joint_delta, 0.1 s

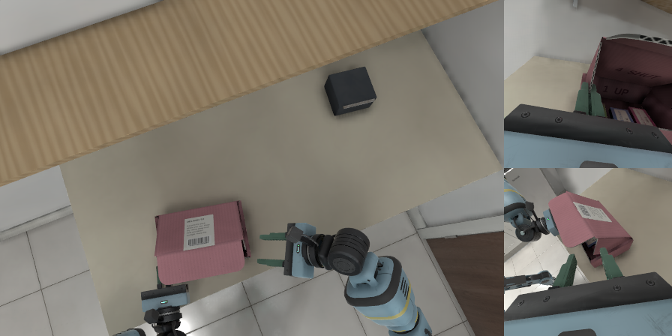R joints 66 37 -32 97 87 -76 -35, 550 -151 209, 17 75 -64, 95 -29 -8, 44. L joints 98 21 -128 100 -22 -89 127, 578 111 100, 100 -1 -7, -2 -100 -1, 2. Torso joints 438. Base. Camera 538 -111 1069, 24 -5 -97, -19 -98 1

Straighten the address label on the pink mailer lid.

R547514450577372493499503 L500501500501501501501498 B500500500
